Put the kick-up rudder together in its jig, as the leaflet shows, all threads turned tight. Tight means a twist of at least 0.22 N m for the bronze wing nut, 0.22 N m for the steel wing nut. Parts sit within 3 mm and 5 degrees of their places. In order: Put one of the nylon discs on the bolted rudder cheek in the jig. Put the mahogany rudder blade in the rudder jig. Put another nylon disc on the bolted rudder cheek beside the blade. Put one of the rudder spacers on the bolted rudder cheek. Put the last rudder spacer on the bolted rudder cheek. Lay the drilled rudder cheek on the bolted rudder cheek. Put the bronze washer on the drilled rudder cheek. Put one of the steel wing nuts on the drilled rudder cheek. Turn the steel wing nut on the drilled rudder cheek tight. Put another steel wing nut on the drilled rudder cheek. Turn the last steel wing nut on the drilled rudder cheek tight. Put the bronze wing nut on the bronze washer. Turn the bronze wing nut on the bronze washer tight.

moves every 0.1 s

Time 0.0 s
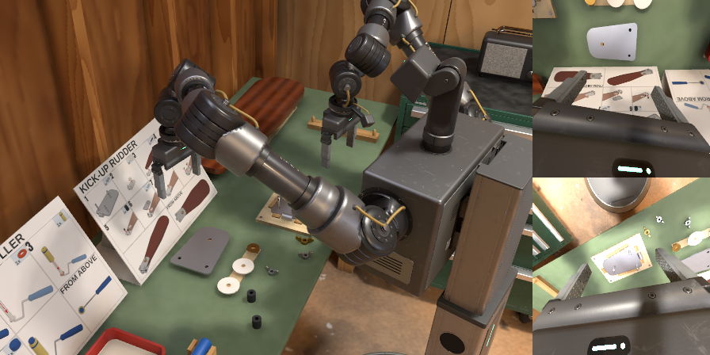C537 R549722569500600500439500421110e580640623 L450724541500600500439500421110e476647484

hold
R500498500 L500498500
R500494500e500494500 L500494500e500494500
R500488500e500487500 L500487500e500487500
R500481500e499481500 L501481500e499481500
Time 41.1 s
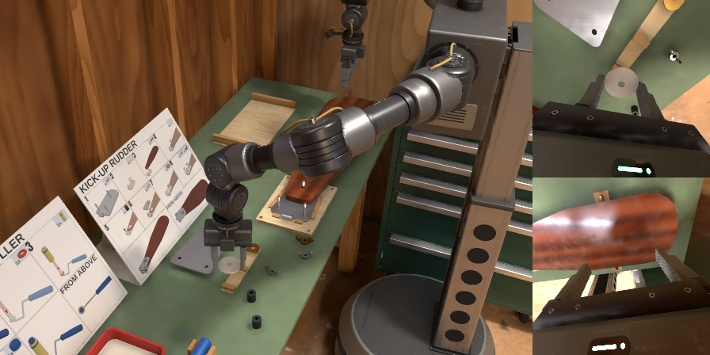C537 R574736704500600500533500594110e600648755 L481761512499600500600501498054e529661489

L525479544e499486501
L529492550
L529498552
L530500552
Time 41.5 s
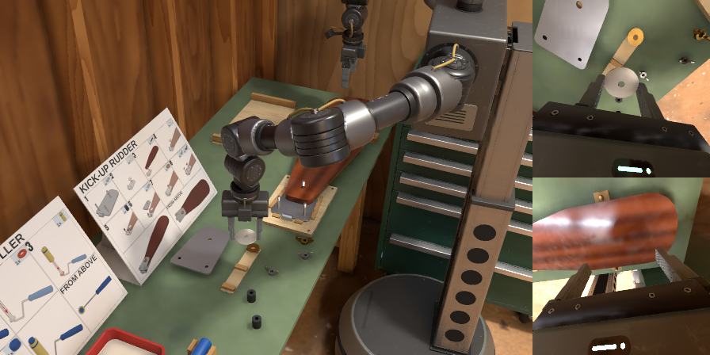C537 R574736704500600500533500594110e600648755 L491756531500600500600500498054e527658491

L530500552
L530500552
L530500552e481501529
L530500552500500500500e480499535
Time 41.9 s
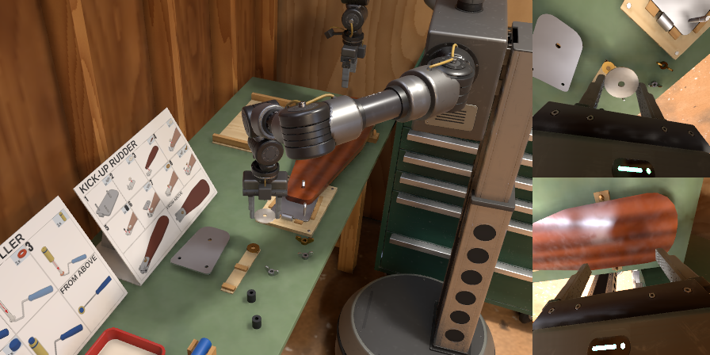C537 R574736704500600500533500594110e600648755 L502756548500600500600500498054e521659500

L529500552
L530500552
L530500552
L530500552
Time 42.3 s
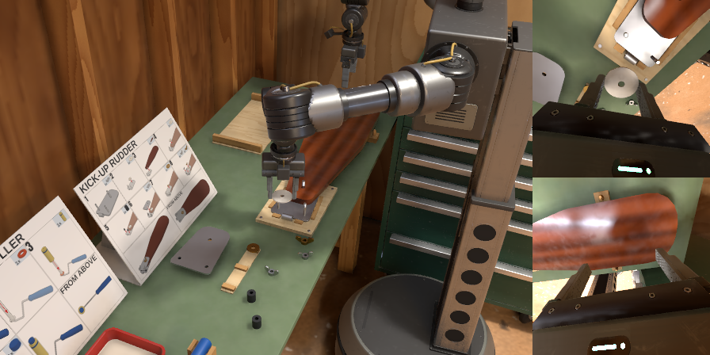C537 R574736704500600500533500594110e600648755 L514756569499600500600501498054e513660518

L529500551
L529500551e488502557
L527500546
L522499537
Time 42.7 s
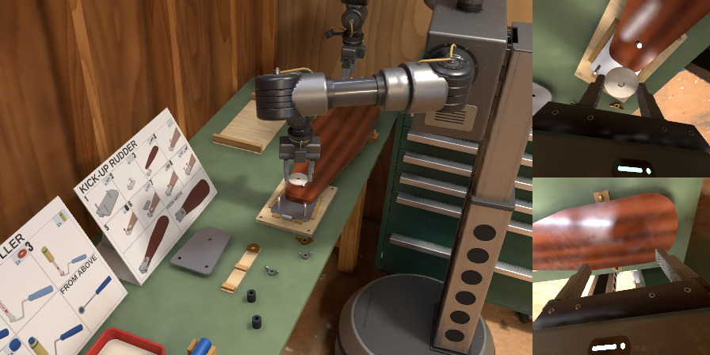C537 R574736704500600500533500594110e600648755 L527756591500600500600500498054e509662540

L514499525
L507500511
hold
L500500499
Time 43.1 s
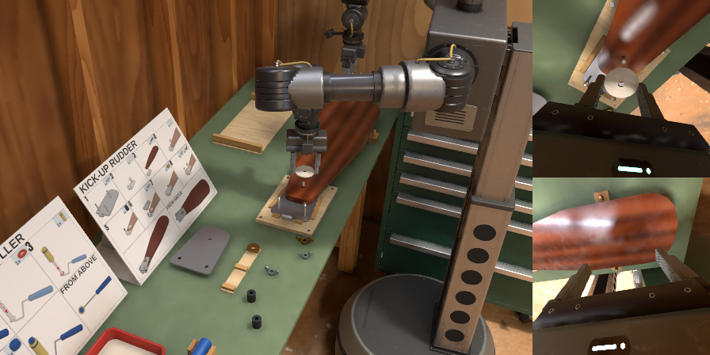C537 R574736704500600500533500594110e600648755 L531756598500600500600500498054e508662548

hold
L500501502
L500508510
L501517518
